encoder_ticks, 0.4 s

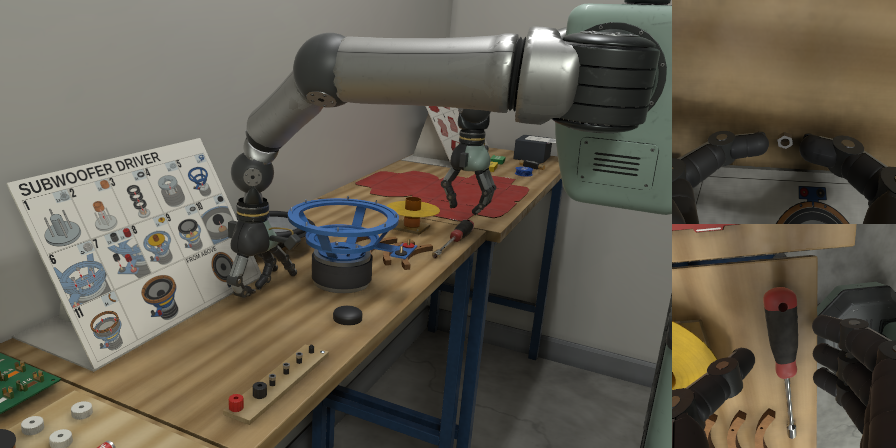R joints 114 75 -129 119 -73 -2 -47, 401 -407 930, -1 1 -100, -100 2 1, 44, tips 0 -32 145, 23 30 147, 0 30 147, -23 30 146. L joints 92 9 -127 59 -58 19 53, 643 135 852, -1 1 -100, 2 100 1, 21, tips 0 20 129, 23 -103 129, 0 -18 130, -23 -102 129. Torso joints 784. Base. Camera -15 1076 1380, 43 -84 -32, -88 -47 3
3342,2900,577,3397,1217,2027,1508,44,0,-32,145,23,30,147,0,30,147,-23,30,146,3091,2154,600,2719,1383,2269,2653,21,0,20,129,23,-103,129,0,-18,130,-23,-102,129,784,0,0,2048

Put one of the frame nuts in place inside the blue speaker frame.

3342,2900,577,3397,1217,2027,1508,44,0,-32,145,23,29,147,0,30,147,-23,29,147,3086,2151,599,2712,1385,2269,2652,17,0,17,129,23,-102,129,0,-15,130,-23,-102,129,784,0,0,2048
